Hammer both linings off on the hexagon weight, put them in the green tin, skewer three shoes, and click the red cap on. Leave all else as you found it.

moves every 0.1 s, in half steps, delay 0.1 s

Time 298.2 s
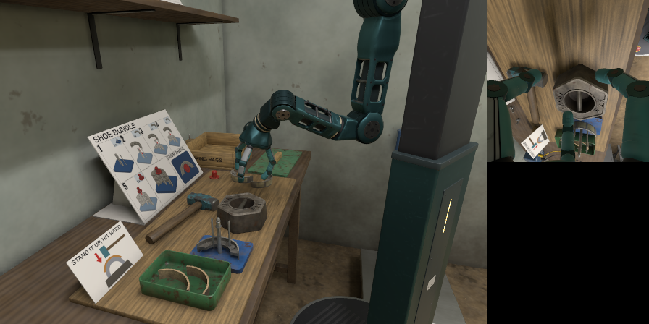C521 R502593477477597500555513418085t500450653i545526653m457525653e586558477

R523512576497542493500
R522512574497542490500
R520512575497540490500
R520512575497540490500
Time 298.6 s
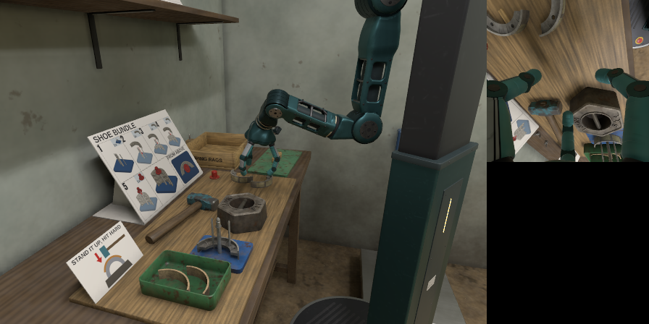C521 R507595493483598503528508404085t500450653i545526653m457525653e586558477

R522512574497540488500
R522512574496540487500
R521512572496540487500
R521518572496540487500
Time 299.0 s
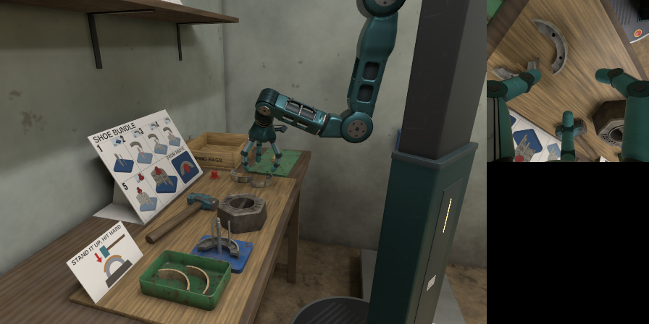C521 R512598509492600503499503400085t500450653i545526653m457525653e580557478

R519526567496536487500
R512538543497522493500
R507546519498510496500
R504532505
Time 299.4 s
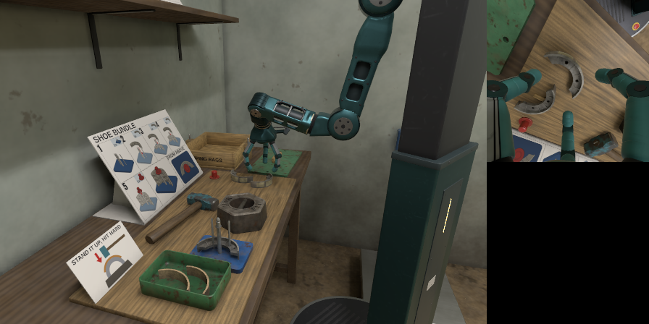C521 R515605521500600500478500402085t500450653i545526653m457525653e574556482

R500510500
R499500498503500501500
hold
hold
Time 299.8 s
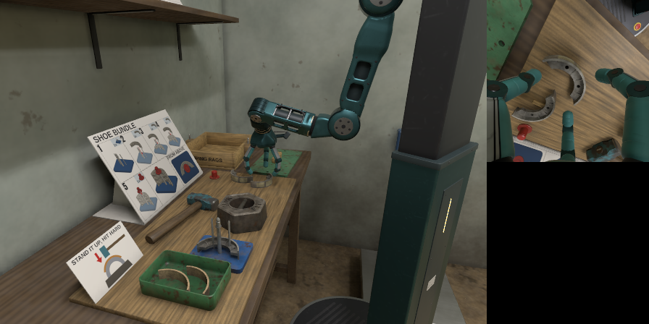C521 R516607521500600500477500403085t500450653i545526653m457525653e574556482

R498516501
R499532503497500499500
R501538502
R500534500
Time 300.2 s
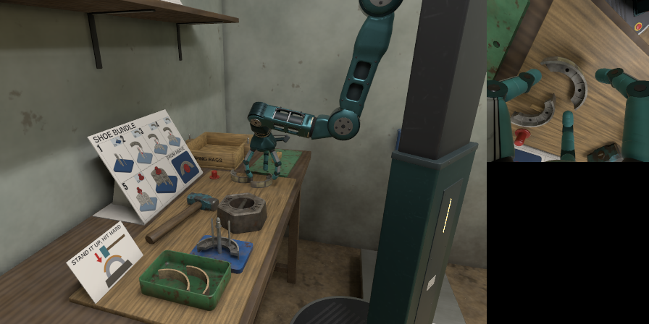C521 R516611521500600500477500403085t500450653i545526653m457525653e574556482

R501528497
R501520497
R502512499
R502506499
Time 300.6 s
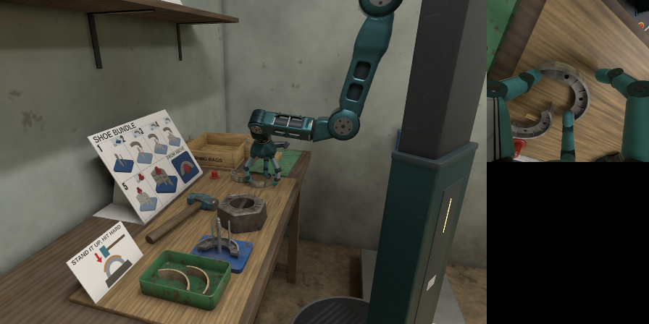C521 R516617521501600499477500403085t500450653i545526653m457525653e574556482

R502502499
hold
hold
Rt500504500i490495500m503498500
Ri489494502
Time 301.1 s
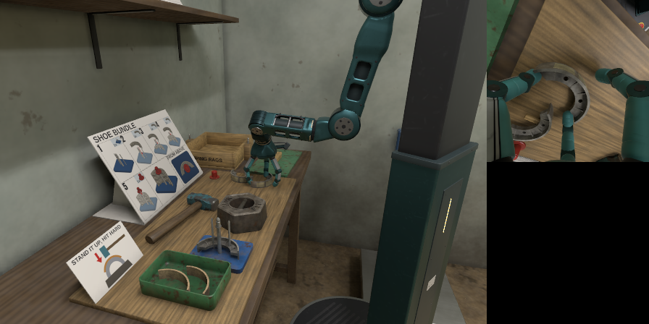C521 R516618521500600499477500403084t500450653i544526653m457525653e574556482

Ri490494503
Ri490494502
Ri487493500
Ri486492499
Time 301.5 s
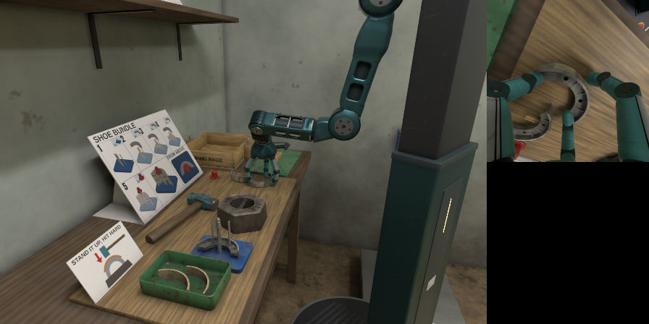C521 R516618521500600499477500403070t500453653i531518655m459524653e574556482

Ri486492498
Ri484491496m502499499
Rt500501499m503498499
Rt500502499m505497499
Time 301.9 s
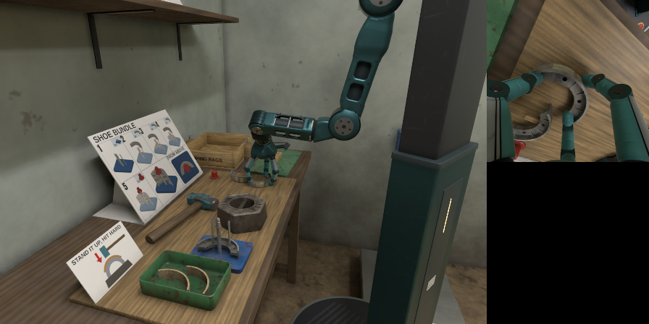C521 R516618520500600499477499403068t500453653i527516656m458524653e574556482

Rt500503499m506497499
Rt500504499m507496498
R500498500t500504500m507496499
R500486500
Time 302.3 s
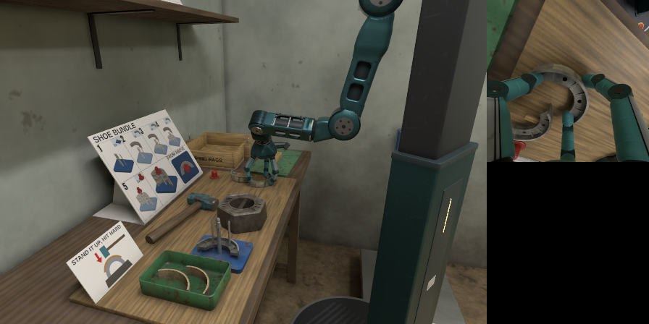C521 R516618520500600499477499403066t500454652i527516656m459523652e574556482

R500472500
R500464500
R502464499
R502476499
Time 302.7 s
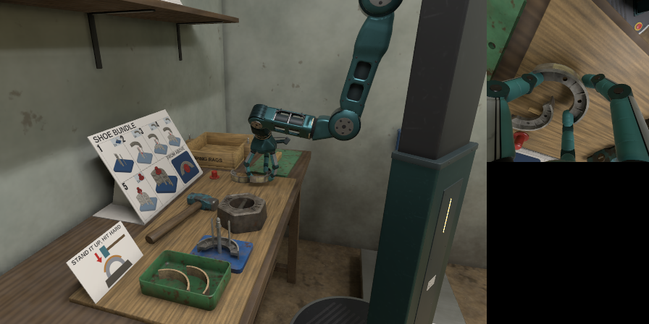C521 R516612520500600499477500403066t500454652i527516656m460523652e574556482

hold
hold
hold
R494492487502492504500
R491484471505482506500
